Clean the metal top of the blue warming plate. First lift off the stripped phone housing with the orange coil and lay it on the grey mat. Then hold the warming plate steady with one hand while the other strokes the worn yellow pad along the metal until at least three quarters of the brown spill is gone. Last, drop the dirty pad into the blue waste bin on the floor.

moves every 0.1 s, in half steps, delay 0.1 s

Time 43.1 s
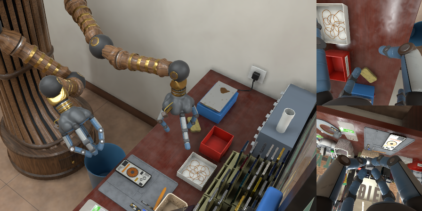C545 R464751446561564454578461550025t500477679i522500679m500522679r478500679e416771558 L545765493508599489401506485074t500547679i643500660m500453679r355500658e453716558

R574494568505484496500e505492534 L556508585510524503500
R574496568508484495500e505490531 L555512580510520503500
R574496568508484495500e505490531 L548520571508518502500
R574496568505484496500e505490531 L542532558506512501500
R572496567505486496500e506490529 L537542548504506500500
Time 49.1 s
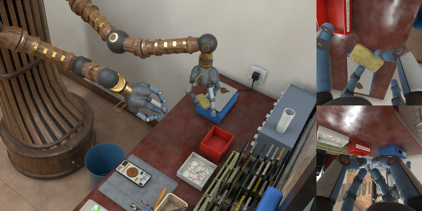C545 R525751499578562510531447579025t500477679i522500679m500522679r478500679e425757571 L572757529511599490407506463045t500532678i618500677m500468678r384500677e469716569

R576498564505466499500e524462475 L535480547493464496500
R576498564505466496500e525460473 L535480547493464496500
R576500564505468496500e524460472 L541486553493466496500
R577504562504472498500e525456471 L547494558492466493500
R579508559504480498500e521460473 L552502564492464493500
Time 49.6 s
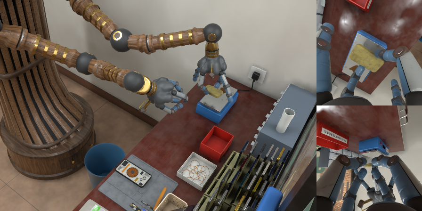C545 R547751517571560536506444582025t500477679i522500679m500522679r478500679e431746565 L584754543519597487426506433045t500532678i618500677m500468678r384500677e473716573

R578514556502486497500e518464478 L554510565493466496500
R579522552 L549516558495472497500
R576524548 L538520542495480497500
R568528543 L523524521498488496500m500523489e516502516
R558528535 L512526507
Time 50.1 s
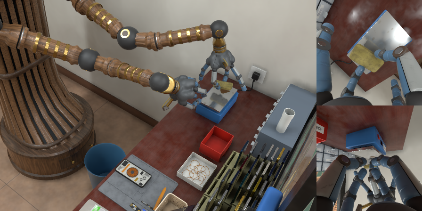C545 R569758531569559542500443582025t500477679i522500679m500522679r478500679e435738560 L597759556524596487443503418045t500532678i618500677m500468678r384500677e479717579

R545530527 L504526498
R531528519 L501526498
R519524511 L498522499
R509518505 L497518501
R501512503 L497510498
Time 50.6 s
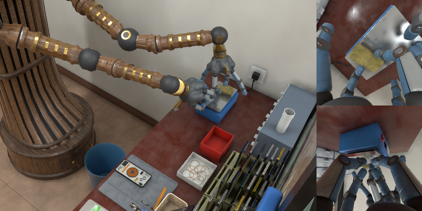C545 R578766536570559541500443582025t500478679i522500679m500522679r478500679e436735556 L598767556525596488444504418045t500532678i618500677m501468678r384500677e479720580

R497506501 L496506500
R497504501500500500500
R497504501
hold
Rt500498501
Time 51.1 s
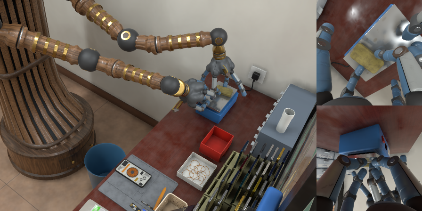C545 R578766536570559541500443582023t500479678i521501678m500522679r478500679e436735556 L598767556525596488444504418045t500532678i618500677m501467678r384500677e479720580

Ri503498501 L499500502
R497504501t500497502 L505502510
R497506501i503498502 L513502524
R497508501 L522502537
Rt500496502i504497502 L526502542
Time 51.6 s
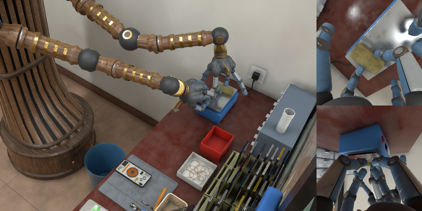C545 R578766536570558541500443582022t500480678i521501678m500522679r478500679e436736556 L601768560524596488443504418045t500532678i618500677m500468678r384500677e482720583

Rt500495502 L524502538
R497510501 L517502526
Ri505496502 L500504504
Rt500494503 L485504482
Rt500493503i506495503 L473504463
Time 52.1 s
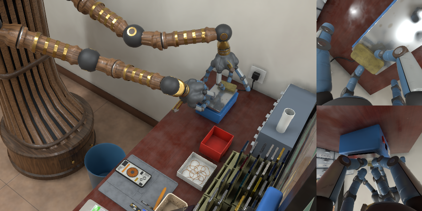C545 R578766536570558541500443582022t500480678i521501678m500522679r478500679e436736556 L604768564525596487444504417045t500531677i618500677m501467678r384500677e485719586

L467504454500500500500
R496510502t500493503 L469504458
Rt500493503i507495503 L478504470
Rt500492503i507495503 L494504494
R497508501 L509504517
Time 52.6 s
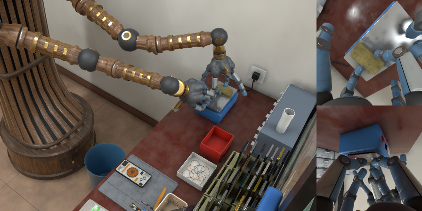C545 R578766536570558541500443582023t500479678i521501678m500522679r478500679e436736556 L599768557525596487444504417045t500531678i618500677m501467678r384500677e480721581

R497510501t500492504i508495503 L522506534
L528506543
L525506540
Ri508495503 L516506528
R497510498i509495503 L500506504
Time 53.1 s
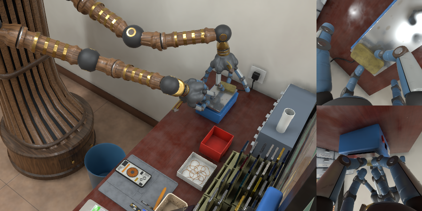C545 R578766536570558541500443582024t500478679i521500678m500522679r478500679e436736556 L605768566524596487444503417045t500532678i618500677m501467678r384500677e486720587

Rt500492503 L487506483
L474506466m497523489
R497510501t500492503 L467506454
Ri509496504 L470506456
R497510501 L478506470
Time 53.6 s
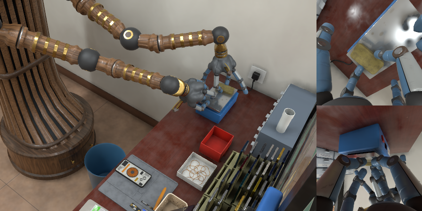C545 R578766536570558541500443582024t500478679i521499678m500522679r478500679e436736556 L599768558525596487444504417045t500531677i618500677m501466678r384500677e481722582

Ri510497504 L492506493
L508506514
L520506533
L527506544
R497510498i510497504 L525506540
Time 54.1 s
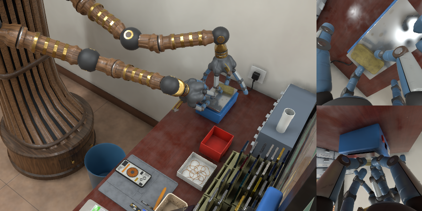C545 R578766536570558541500443582025t500478679i522500678m500522679r478500679e436735556 L603768562524596487444503417045t500531677i618500677m499467678r384500677e484721585

L516506528
Ri511497504 L500506504
L487506483
L475506464
R497510501 L467506454
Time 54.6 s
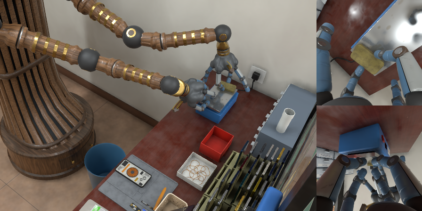C545 R578766536570558541500443582025t500477679i522500678m500522679r478500679e436735556 L602768562525596487444504417045t500531677i618500677m500467678r384500677e484721585

L467506457
L476506469
L492506493
L510506515
Ri511498505 L522506534
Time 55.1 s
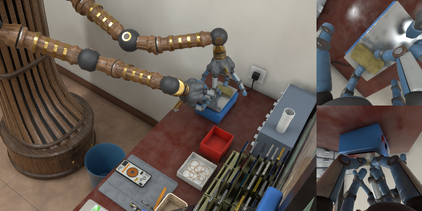C545 R578766536570558541500443582025t500477679i522500679m500522679r478500679e436735556 L601768559525596487444504417045t500531677i618500677m499467678r384500677e481722583

L527506544m500524489
R496512500 L523506539
Ri511497504 L517506529
L509506517
hold
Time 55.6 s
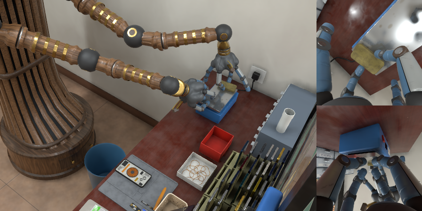C545 R578766536570558541499443582025t500477679i522500679m500522679r478500679e436735556 L605768566524596487444503417045t500532678i618500677m500467678r384500677e486720588

Rt500494503
hold
L497506501
R496510502 L493506489
L487506476
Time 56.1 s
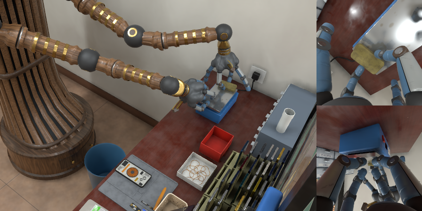C545 R578766536570558541500443582025t500477679i522500679m500522679r478500679e436736556 L605768566525596487444503417045t500531677i618500677m500467678r384500677e486720588

L478506459
Rt500494502 L473506449
R498512503 L475506452
L484504469
R496510502t500495502 L497506493
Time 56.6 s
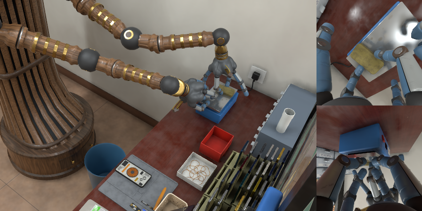C545 R578766536570558541500443582025t500477679i522500679m500522679r478500679e436736556 L601768556525596488444504417045t500531677i618500677m501467678r384500677e482721584

L510506515
L522506534
R497512501 L527506544
Rt500496502 L525506540
L516506528
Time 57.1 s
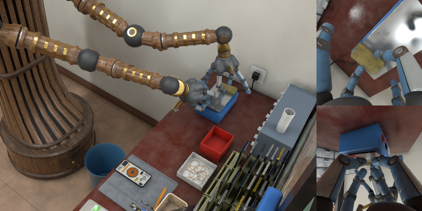C545 R578766536570558541500443582025t500477679i522500679m500522679r478500679e436735556 L606768563524596487444503417045t500532678i618500677m501467678r384500677e487719589

L500504504
R496510500 L485504482
L473506463
Rt500496502 L467504454m497523489
R496510502i511496504 L469504458
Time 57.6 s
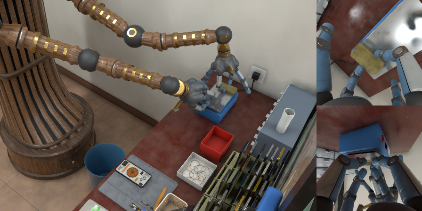C545 R578766536570558541500443582025t500478679i522501679m500522679r478500679e436736556 L602768558525596487444503417045t500531677i618500677m501467678r384500677e484721586

L479506473
R498512503 L494506494
L508506514
R496510502 L520506533
Rt500496501i510495503 L527506544
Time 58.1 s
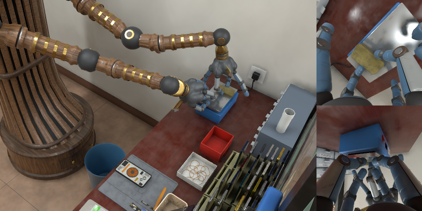C545 R578766536570558541500443582025t500478679i522500679m500522679r478500679e436736556 L603768559524596487444503417045t500531678i618500677m500467678r384500677e485721587

R497512501 L525506540
Rt500497501 L517506529
L509506517
Rt500497502i510495504
hold
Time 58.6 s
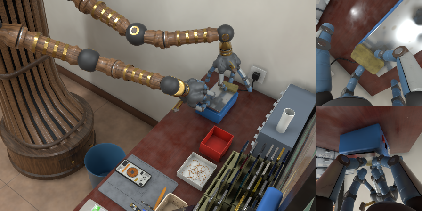C545 R578766536570558541500443582025t500478679i522501678m500522679r478500679e436736555 L607768565524596487444503417045t500532678i618500677m500467678r384500677e488719591

hold
R491504499 L497504501
R483494494 L496500502
R470478484i510494504 L493486503
R459464475t500501500 L487468499
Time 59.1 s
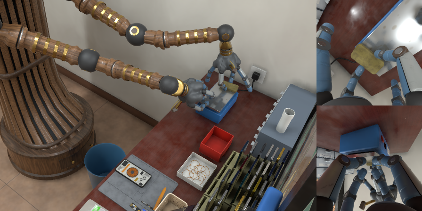C545 R575764535570559541500443582027t500475680i529497681m500522679r478500679e435738558 L607767566524596487444503417045t500532678i618500677m499467678r384500677e488719591

R446456465497506501500t500502499i500500501 L469452493
R439458458497508501500t500502499i493504498 L459450491500502500500
R457474474499504502500i491505497 L469468493e493508496
R484492488499502502500t500501499i493503497 Lm500523490e513514522
Le520518533
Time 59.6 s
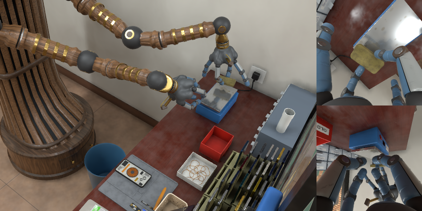C545 R564756527571560537504444583025t500478679i523500680m500522679r478500679e433743562 L601759564525596487443504418045t500532678i618500677m499467678r384500677e485722587

Le520516533
Le518516532
Le519516535
Le519514535
Le519512535
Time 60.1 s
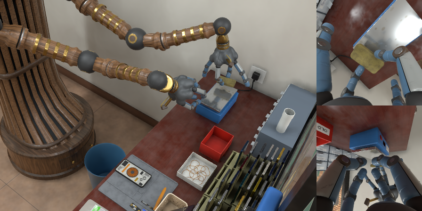C545 R564756527571560537504444583024t500478678i523500679m500522679r478500679e433742562 L601759564524596488443504418045t500532678i618500677m500467678r384500677e488728594

Re505490496 L497498501e519510535
Le518508536
Le519504535
Lm500524489e517502534
Le517500534
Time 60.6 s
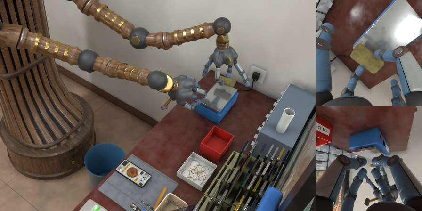C545 R565756527571560537504444583024t500478678i523500679m500522679r478500679e433742562 L601759564524596488443504418045t500532678i618500677m500467678r384500677e492732603

L497498501e517498534
Le517498534
Le518494532
Le518492532
R485494491500502500500t500495500i504500499m500505500r495500500 L483494497498502499500e511506528
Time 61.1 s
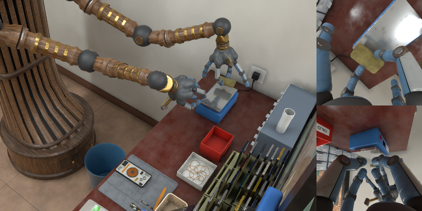C545 R564757527571560537504444583025t500478678i523500679m500522679r478500679e433742562 L601759564524596488443504418045t500532678i618500677m500467678r384500677e496733612

R455490466497510501500t500490500i510500499m500511500r490500500 L449486488500506500500
R429486443495518501500t500485500i515500500m500515500r485500500 L416482477499508502500
R418488434492522502500t500483500i518500500m500518500r482500500e480540514 L398484471499508502500
R429492443493518503500t500482500i519500500m500519500r481500500e484528511 L409486473500508500500e479544499
R455496466495512504500t500483500i519500500m500519500r481500500 L441488481e510514538
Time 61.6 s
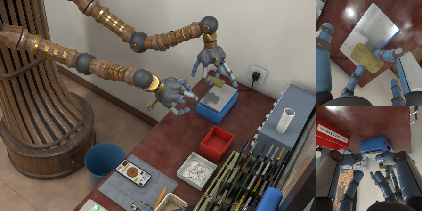C545 R548754514575562523517448584066t500457679i542500678m500542679r458500679e429751567 L581756558525596486438504422045t500532678i618500677m500467678r384500677e490747613

R475500480496506502500r487500500 L467498492501502503500e533490566
R483498485497504501500 L475504499500504504500e526490550
R480498483499506502500 L474500496e512496523
R478496482499506502500 L475494492498502503500e509494517
R479496485499504502500 L475494492e513490522
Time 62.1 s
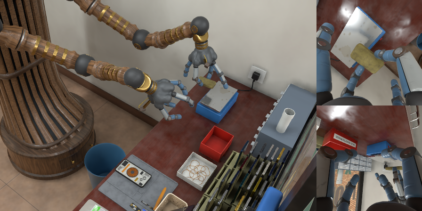C545 R543754509575564517523451584090t500445679i555500678m500555679r445500679e427753568 L573756556523596486436504423045t500532678i618500677m500467679r384500677e495748624

R480496486497504501500 L474496496499502502500e511494525
R480498486497504501500 L474498496e508496521
R469496477497508501500 L461496491499504502500e511492528
R445492455495516501500 L427498482501508503500e515492544
R426490441493520503500 L401502478501508503500e513496552
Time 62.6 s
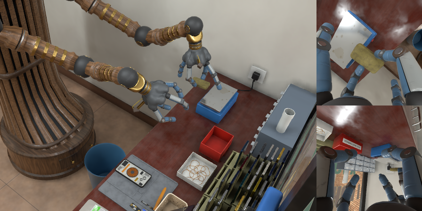C545 R535753502575565509530454583090t500445679i555500678m500555679r445500679e425757568 L562756553522596485434504425045t500532678i618500677m500467679r384500677e497747634

R417490436492522505500 L391506479501508503500e510498546
R419492433492522505500 L392510482501510503500e506500536
R421494434492522505500 L393512480500510504500e506494532
R423492435492522502500 L393512480500510504500e511482532
R422490436492522502500 L393512480500508504500e515472533
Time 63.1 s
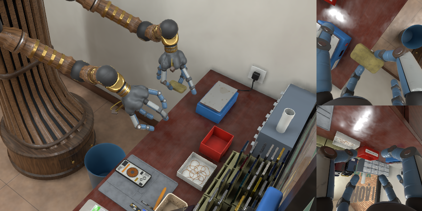C545 R511751482573567487550461578090t500445679i555500678m500555679r445500679e421764566 L530760548520597484427504432045t500532678i618500677m500467679r384500677e500746645

R421492434492522505500 L394514483500508504500e519464527
R421492434492522505500 L395514481500510504500e520456521
R421492434492522505500 L401522482500510504500e519450519
R421492434491522504500 L409536485500510504500e517450518
R425492439491520504500 L422552490500510504500e511468516
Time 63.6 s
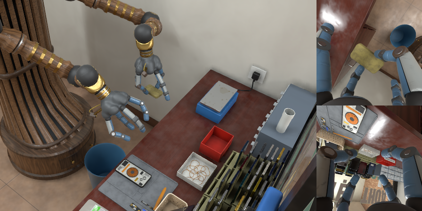C545 R492749465567568469564468569090t500445679i555500678m500555679r445500679e418768562 L506766543518597483422504437045t500532678i618500677m500467679r384500677e505734652

R434494446493518503500 L438572495500510504500e497510512
R449494457496516502500 L448586497500508504500e484546507
R467496473496510502500 L452594499501508503500e480556507
R480498486497506501500 L453596500499510502500e477556507
R490498494 L453596500499510502500e476556509
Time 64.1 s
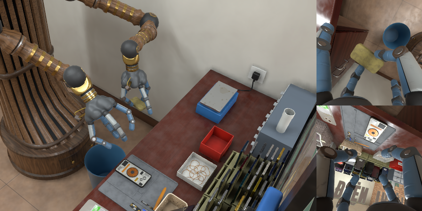C545 R480748455562567459573472563090t500445679i555500678m500555679r445500679e417770559 L492790543515597482417502444045t500532678i618500677m500467679r384500677e501743655

L453596500499510502500e474554505
L453594500499510502500e474550505
L455594501500508500500e474548505
L455594501500508500500e466558503
L454592498501508503500e461564502
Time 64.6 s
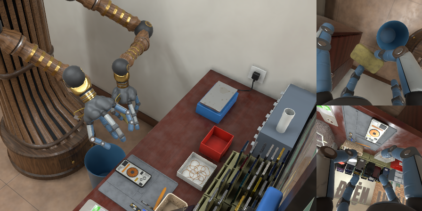C545 R479748455561567458573472562090t500445679i555500678m500555679r445500679e417770558 L478820543511598482412501452045t500532678i618500677m500467679r384500677e494758657

L454592498e463556499
L453594497500504500500e466546498
L452596499e467542497
L452594499500504500500e468542495
L453594497500504500500e467540492
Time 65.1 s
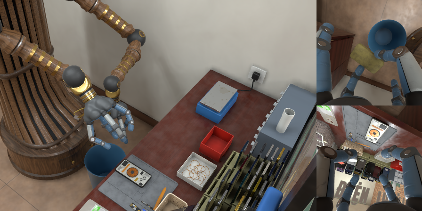C545 R479748455561567458573472562090t500445679i555500678m500555679r445500679e417770559 L467844542510598482411501454045t500532678i618500677m500467679r384500677e484771656

L451594496498504499500e466538491
L450594498e464538490
L453590497500502500500e465536488
L459582499500502500500e468532488
L466566498t500485493m500524488e473524491
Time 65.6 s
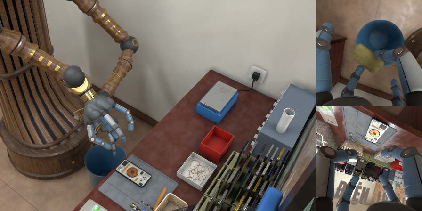C545 R479748455561567458573472562090t500445679i555500678m500555679r445500679e417770559 L454870541510598482410501457045t500532678i618500677m500467679r384500677e475781652

L478542498498502499500
L488522500500502500500
L493508500
hold
hold
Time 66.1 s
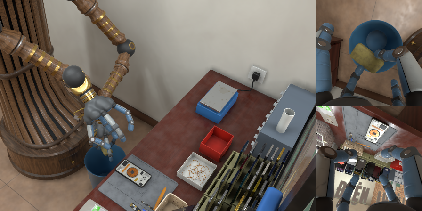C545 R479748455561567458573472562090t500445679i555500678m500555679r445500679e417770559 L451876541509598482409501458045t500532678i618500677m501467678r384500677e472783651

hold
hold
L500500500
L503500499
hold
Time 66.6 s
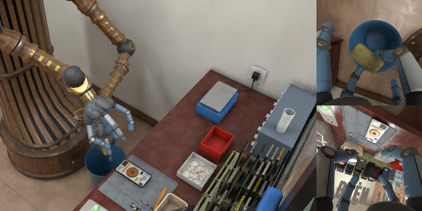C545 R479748455561567458573472562090t500445679i555500678m500555679r445500679e417770559 L451876541509598482409501458045t500532678i618500677m501467678r384500677e472783651

hold
hold
L498500499t500491496m499515493
L498502499t500498499m500503499
L500502500t500501500m500499500
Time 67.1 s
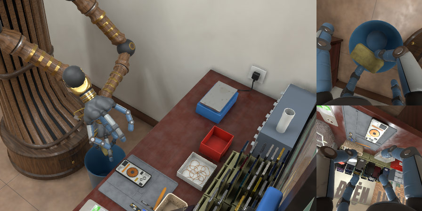C545 R479748455561567458573472562090t500445679i555500678m500555679r445500679e417770559 L451877541509598482409501458047t500533678i618500677m501466679r384500677e472784651

Lt500501500m500499500
Lt500502500m500498500
Lt500499500m500501500
L497490501t500504500i502500499m500496500r498500499
L496480502t500510500i515500492m500490500r484500491
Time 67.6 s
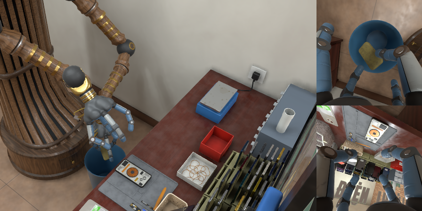C545 R479748455561567458573472562090t500445679i555500678m500555679r445500679e417770559 L451876541509598482409501458050t500534678i618500677m501465679r384500677e472783651

L497468505t500517501i521500487m499484500r483500491
L496460507t500516501i519500487m499484500r483500490e514488508
L495448509r485500489e518484509
L495440509i509500493r489500491e518484509
L495442509i509500492r491500492e515486507
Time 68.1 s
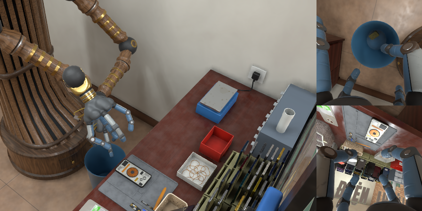C545 R479748455561567458573472562090t500445679i555500678m500555679r445500679e417770559 L451864543509598481409501458088t500554679i638500665m500446679r360500662e475780654

L493454508i509500492e511490504
L495468504i505500496e508492502
L499482502i505500496r498500499e505496499
L499492502500500500500
L497496501
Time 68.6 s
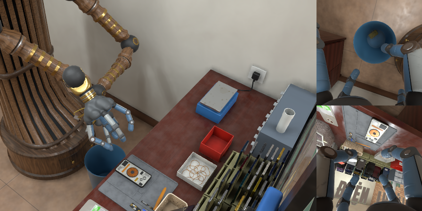C545 R479748455561567458573472562090t500445679i555500678m500555679r445500679e417770558 L450856544509598481409500458089t500554679i645500659m500446679r353500657e477779655

hold
Li502500498
hold
hold
hold
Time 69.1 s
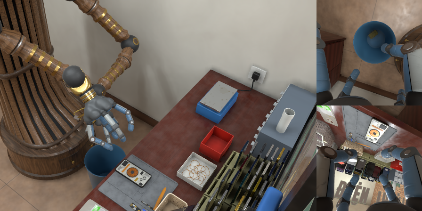C545 R479748455561567458573472562090t500445679i555500678m500555679r445500679e417770558 L450856544509598481409500458089t500554679i644500659m500446679r354500657e477779655

Li503500497
hold
hold
hold
hold
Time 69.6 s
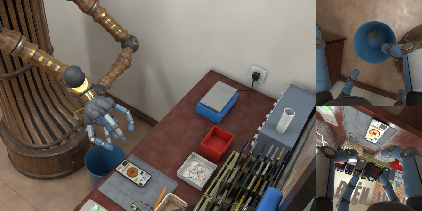C545 R479748455561567458573472562090t500445679i555500678m500555679r445500679e417770558 L450856544509598481409500458089t500554679i644500660m500446679r354500657e477779655

hold
hold
hold
hold
hold
